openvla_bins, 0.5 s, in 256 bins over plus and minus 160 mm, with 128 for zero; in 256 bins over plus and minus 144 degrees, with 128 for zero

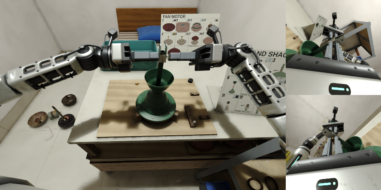R 95 -120 372, -100 3 -2, -2 -15 99, 10. L 36 -120 370, 100 -3 1, 1 4 -100, 9. Base. Head 8 49. Camera 513, 0 -66 -75

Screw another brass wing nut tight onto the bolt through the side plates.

127 127 128 128 128 128 0 128 128 128 128 128 128 0 128 128 128 128 128
